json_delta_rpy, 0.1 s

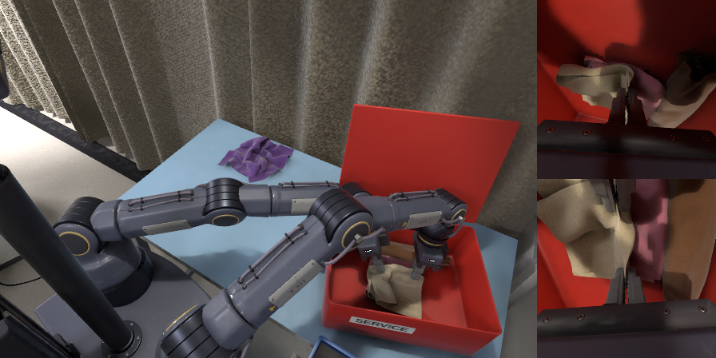R 572 -440 48, -19 -9 -98, 88 43 -21, 4. L 530 -358 51, 3 -50 -86, 89 41 -21, 3. Base. Camera -22 -437 868, 53 45 -72, 65 -76 0

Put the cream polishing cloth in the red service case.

{"right": {"grip": 0.02}, "left": {"grip": 0.01}}
